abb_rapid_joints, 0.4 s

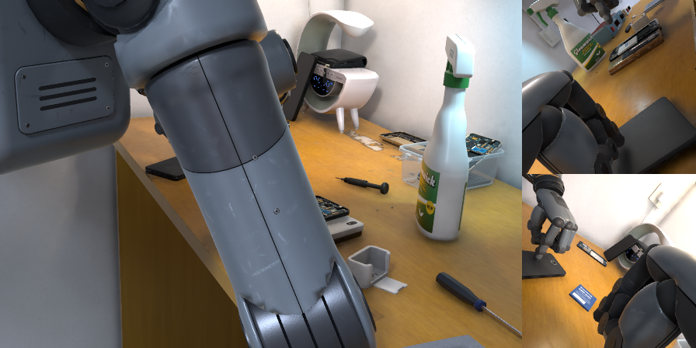R joints 1 30 -41 137 2 -57 25, 466 -20 113, 35 24 -91, 76 50 42, 0, tips 25 42 81, 23 47 124, 6 44 75, -13 40 67. L joints 33 57 -35 89 118 -67 -74, 547 179 30, 1 -34 -94, -1 94 -34, 0, tips 24 -44 81, 24 -48 124, 6 -44 75, -13 -40 67. Torso joints 570. Base. Camera -295 -581 377, 77 55 -32, 59 -81 4
T_ROB_R: MoveAbsJ [1.0,29.9,-40.6,137.1,1.7,-57.1,24.6], vmax, fine, tool0;
T_ROB_R: g_MoveTo 0.0;
T_ROB_R: Set_thumb [24.5,42.4,81.1];
T_ROB_R: Set_index [23.4,46.5,123.5];
T_ROB_R: Set_middle [5.6,44.0,75.4];
T_ROB_R: Set_ring [-13.1,40.4,66.7];
T_ROB_L: MoveAbsJ [32.6,56.6,-34.5,89.3,117.6,-67.2,-74.4], vmax, fine, tool0;
T_ROB_L: g_MoveTo 0.0;
T_ROB_L: Set_thumb [23.7,-43.6,80.7];
T_ROB_L: Set_index [23.5,-47.5,124.0];
T_ROB_L: Set_middle [5.6,-44.1,75.3];
T_ROB_L: Set_ring [-13.1,-40.2,66.6];
Set_torso [569.7];
Set_base [0.0,0.0,0.0];

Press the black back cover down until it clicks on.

T_ROB_R: Set_thumb [24.1,43.6,80.4];
T_ROB_R: Set_index [23.5,49.3,124.8];
T_ROB_R: Set_middle [5.6,44.0,75.2];
T_ROB_R: Set_ring [-13.0,40.4,66.6];
T_ROB_L: MoveAbsJ [32.5,56.3,-34.7,88.8,117.4,-67.2,-74.7], vmax, fine, tool0;
T_ROB_L: Set_thumb [23.7,-44.4,79.9];
T_ROB_L: Set_index [23.6,-47.3,124.2];
T_ROB_L: Set_middle [5.6,-44.1,75.2];
T_ROB_L: Set_ring [-13.0,-40.2,67.2];
